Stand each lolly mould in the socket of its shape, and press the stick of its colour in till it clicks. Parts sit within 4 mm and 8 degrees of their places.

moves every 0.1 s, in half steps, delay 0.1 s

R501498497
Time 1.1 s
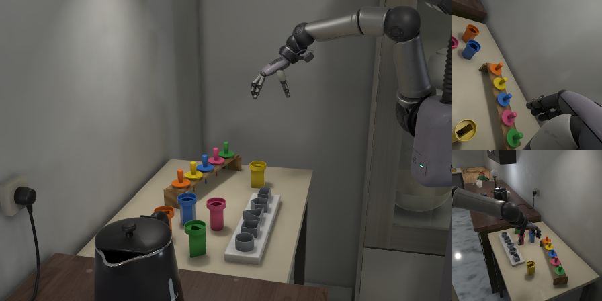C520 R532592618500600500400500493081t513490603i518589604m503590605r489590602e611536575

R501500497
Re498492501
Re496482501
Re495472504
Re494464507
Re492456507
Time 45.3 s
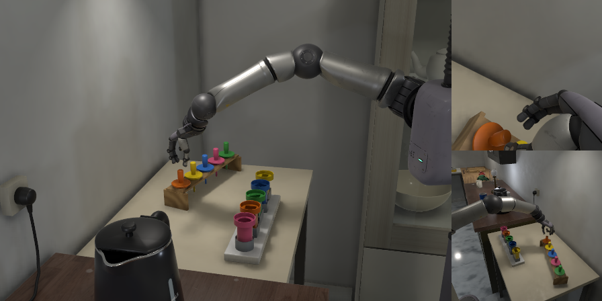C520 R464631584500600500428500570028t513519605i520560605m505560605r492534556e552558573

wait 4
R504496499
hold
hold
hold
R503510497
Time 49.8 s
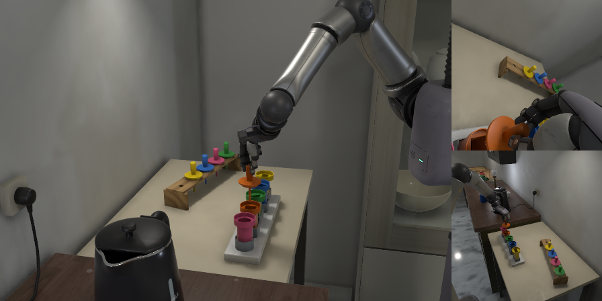C520 R513615529500600500456500590011t513529604i520552605m505552605r492536547e572526544

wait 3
R500498500
R500500500
hold
R500500500
hold
hold
R501510497502500499500
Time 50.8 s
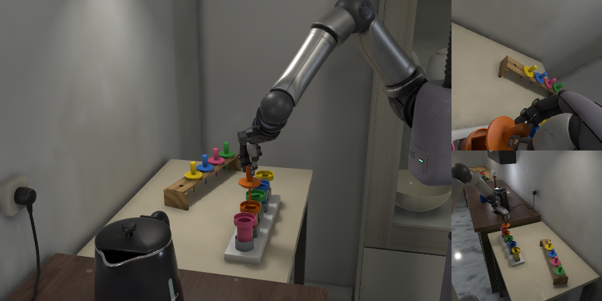C520 R513616529500600500456500590011t513529604i520552605m505552605r492536547e572526544

R502520493504500500500
R502530493
R502534495
R503536497t500510497i499494498
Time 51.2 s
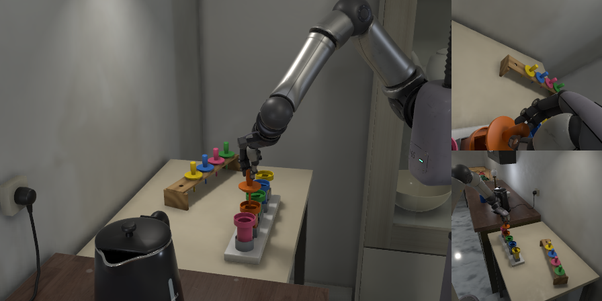C520 R512619528500600501456499590011t513529604i520552605m505552605r492536547e571528542

R502538499
R502538499
R502538499
R502534499
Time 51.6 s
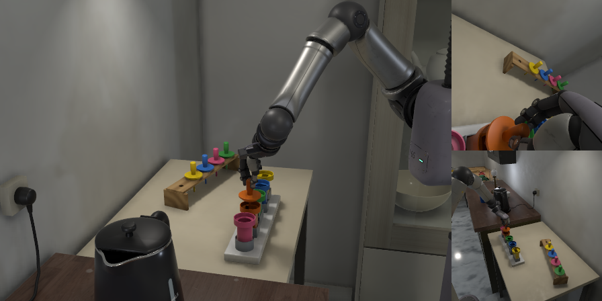C520 R513625528500600502456499590011t512529604i520552605m505552605r492536547e568530540

R502534499
R502532499
R502530499
R502520499
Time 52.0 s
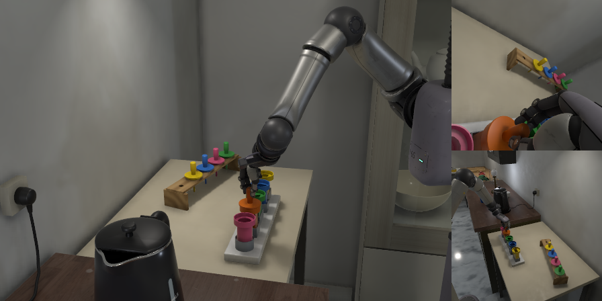C520 R513630528500600502456498590010t512529604i520552605m505552605r492536547e566533539

hold
R500512500
hold
hold
